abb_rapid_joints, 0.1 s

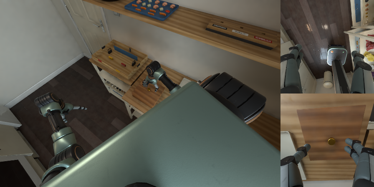R joints -2 26 106 25 -102 -13, 406 -356 1007, 0 -2 -100, 94 34 0, 91, tips 0 -54 145, 12 55 146, -12 55 146. L joints 24 0 78 0 -101 90, 544 237 1006, 0 0 -100, 0 -100 0, 126, tips 0 75 145, 12 -74 147, -12 -74 147. Torso joints 941. Base. Camera 107 -39 1684, 39 -28 -88, -58 -82 0
T_ROB_R: MoveAbsJ [-2.2,25.8,106.1,25.4,-102.2,-13.1], vmax, fine, tool0;
T_ROB_R: g_MoveTo 91.4;
T_ROB_R: Set_thumb [0.0,-53.7,145.4];
T_ROB_R: Set_index [11.5,54.9,146.2];
T_ROB_R: Set_middle [-11.5,54.6,146.3];
T_ROB_L: MoveAbsJ [23.7,0.0,77.7,-0.1,-101.4,90.0], vmax, fine, tool0;
T_ROB_L: g_MoveTo 126.1;
T_ROB_L: Set_thumb [0.0,75.1,145.4];
T_ROB_L: Set_index [11.5,-74.1,146.5];
T_ROB_L: Set_middle [-11.5,-74.1,146.5];
Set_torso [941.1];
Set_base [0.0,0.0,0.0];

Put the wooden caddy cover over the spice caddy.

T_ROB_R: MoveAbsJ [-6.0,29.5,116.0,29.7,-106.8,-7.3], vmax, fine, tool0;
T_ROB_R: g_MoveTo 90.5;
T_ROB_R: Set_thumb [0.0,-54.6,145.1];
T_ROB_R: Set_index [11.5,53.5,146.4];
T_ROB_R: Set_middle [-11.5,53.6,146.5];
Set_base [0.1,0.0,0.0];
